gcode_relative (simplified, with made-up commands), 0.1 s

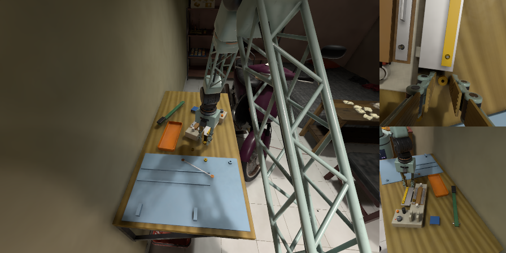R 730 174 32, 0 0 -100, -42 -91 0, 30. Camera 64 217 760, 73 6 -68, 9 -100 0

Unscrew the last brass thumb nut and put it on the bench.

G91 G1 X0.2 Y0.0 Z13.3
